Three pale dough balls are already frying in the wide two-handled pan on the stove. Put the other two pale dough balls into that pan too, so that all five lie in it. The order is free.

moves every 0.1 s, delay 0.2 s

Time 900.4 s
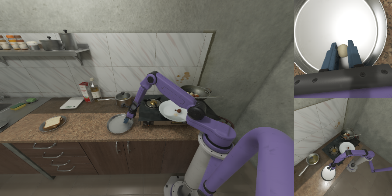C532 R458656402450587501502500600023e515548384

hold
hold
hold
hold
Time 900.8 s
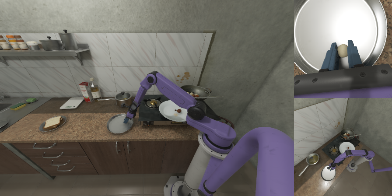C532 R458656402450587501502500600023e515548384

hold
hold
hold
hold
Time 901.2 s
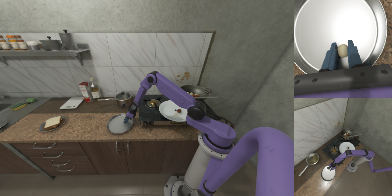C532 R458656402450587501502500600023e515548384

hold
hold
hold
hold
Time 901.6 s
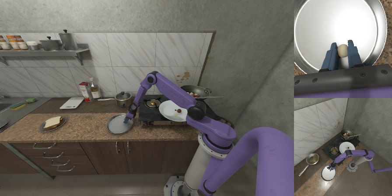C532 R458656402450587501502500600023e515548384

hold
hold
hold
hold
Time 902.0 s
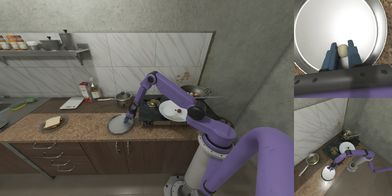C532 R458656402450587501502500600023e515548384

hold
hold
hold
hold
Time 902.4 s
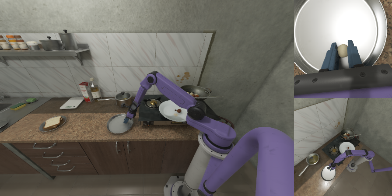C532 R458656402450587501502500600023e515548384

R501496500
R501490500
R501482500
R502477500
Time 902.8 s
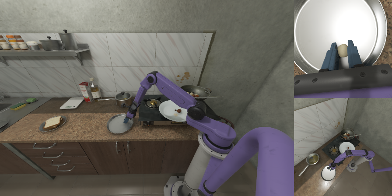C532 R458655402450587501502500600023e516548384

R502480500
R501486500
R500493500
hold
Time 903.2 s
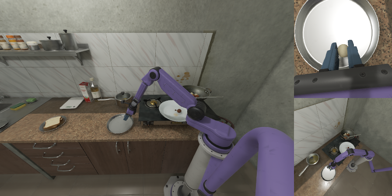C532 R459647402450587501502500600023e519541382

hold
R503494502
R507487504
R515479507500503500500
